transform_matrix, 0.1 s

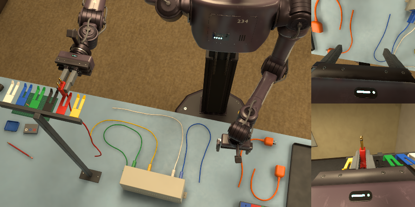R 479 -507 740, 99 -12 9, -12 -99 0, 13. L 441 61 221, 0 0 -100, 0 -100 0, 110. Base. Camera 952 -91 1659, -43 -12 -89, -13 99 -7
right matrix: -0.090 -0.125 0.988 0.479 0.007 -0.992 -0.125 -0.507 0.996 -0.004 0.090 0.740; gripper: 0.013
left matrix: 1.000 0.000 -0.003 0.441 0.000 -1.000 0.003 0.061 -0.003 -0.003 -1.000 0.221; gripper: 0.110
base: 0.000 0.000 0.000

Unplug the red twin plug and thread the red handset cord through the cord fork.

right matrix: -0.092 -0.126 0.988 0.494 0.008 -0.992 -0.126 -0.506 0.996 -0.003 0.092 0.738; gripper: 0.000
left matrix: 1.000 0.000 -0.003 0.439 0.000 -1.000 0.002 0.063 -0.003 -0.002 -1.000 0.222
